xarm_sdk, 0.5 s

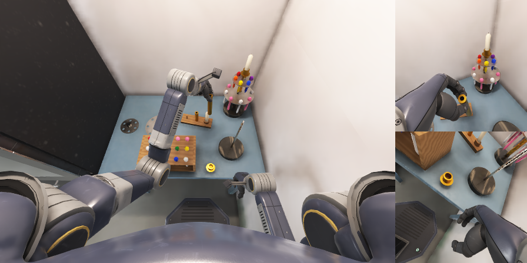R 213 -191 63, -42 1 -91, 91 0 -42, 41, tips 15 19 124, 24 75 126, 7 74 125, -10 40 66, -22 39 60. L 564 -55 314, 1 -44 -90, -100 -1 -1, 14, tips 15 -32 124, 24 -60 126, 6 -62 125, -10 -43 56, -22 -42 51. Base. Head 0 59. Camera 101 -1 786, 52 0 -86, 0 -100 0
right.set_servo_cartesian([212.7, -190.5, 63.2, -155.1, -0.3, 89.7])
right.set_gripper_position(359)
right.move_thumb(15.1, 18.9, 124.4)
right.move_index(24.3, 74.6, 125.7)
right.move_middle(6.6, 74.2, 125.4)
right.move_ring(-9.9, 40.1, 65.9)
right.move_little(-21.5, 38.8, 59.7)
left.set_servo_cartesian([564.2, -55.2, 313.8, -179.5, -26.0, -89.7])
left.set_gripper_position(120)
left.move_thumb(15.1, -32.1, 124.1)
left.move_index(24.1, -59.5, 125.5)
left.move_middle(5.8, -61.9, 125.0)
left.move_ring(-10.1, -42.6, 55.8)
left.move_little(-21.8, -41.7, 51.0)
base.move(0.0, 0.0, 0.0)
head.move(0.0, 58.9)

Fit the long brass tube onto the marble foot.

right.set_servo_cartesian([212.6, -190.7, 63.2, -155.1, -0.3, 89.7])
right.set_gripper_position(360)
right.move_thumb(15.2, 18.4, 124.4)
right.move_middle(6.6, 74.0, 125.3)
right.move_ring(-9.9, 40.1, 65.4)
right.move_little(-20.9, 38.9, 59.1)
left.set_servo_cartesian([487.9, -149.8, 390.8, -180.1, -26.0, -89.9])
left.set_gripper_position(0)
left.move_thumb(16.8, -46.2, 119.8)
left.move_index(22.2, -52.0, 122.6)
left.move_middle(6.3, -55.3, 121.9)
left.move_ring(-10.1, -43.5, 55.4)
left.move_little(-21.4, -41.5, 50.9)
